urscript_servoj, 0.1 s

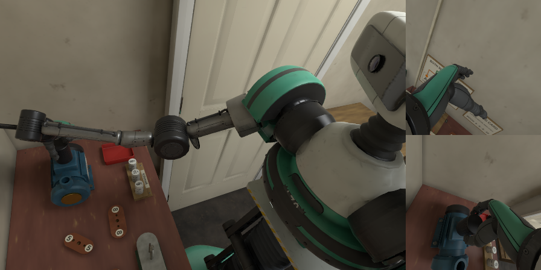R joints 54 12 8 45 -37 -99 87, 559 -475 1049, 1 0 -100, -30 -95 -1, 56, tips 15 11 125, 24 82 126, 7 82 125, -10 41 66, -21 39 59. L joints 39 22 -8 134 16 -88 95, 505 163 1429, 70 -65 -30, -69 -72 -8, 96, tips 15 12 123, 21 -106 124, 4 -106 125, -13 -107 122, -28 -104 102. Torso joints 438. Base. Camera 419 119 1671, -39 -61 -69, -91 38 18
servoj([0.9359, 0.2159, 0.1468, 0.7910, -0.6371, -1.7283, 1.5155]) # right
rq_move(107) # right
set_thumb([0.015, 0.011, 0.125]) # right
set_index([0.024, 0.082, 0.126]) # right
set_middle([0.007, 0.082, 0.125]) # right
set_ring([-0.010, 0.041, 0.066]) # right
set_little([-0.021, 0.039, 0.059]) # right
servoj([0.6732, 0.3924, -0.1360, 2.3326, 0.2831, -1.5329, 1.6647]) # left
rq_move(0) # left
set_thumb([0.015, 0.012, 0.123]) # left
set_index([0.021, -0.106, 0.124]) # left
set_middle([0.004, -0.106, 0.125]) # left
set_ring([-0.013, -0.107, 0.122]) # left
set_little([-0.028, -0.104, 0.102]) # left
set_torso([0.438])
set_base([0.000, 0.000, 0.0000])

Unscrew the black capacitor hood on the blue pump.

servoj([1.0498, 0.2162, 0.1574, 0.5976, -0.6707, -1.7509, 1.6734]) # right
rq_move(152) # right
set_thumb([0.015, 0.022, 0.125]) # right
set_index([0.024, 0.072, 0.126]) # right
set_middle([0.007, 0.071, 0.125]) # right
set_ring([-0.010, 0.040, 0.065]) # right
servoj([0.6728, 0.3925, -0.1352, 2.3345, 0.2842, -1.5336, 1.6645]) # left
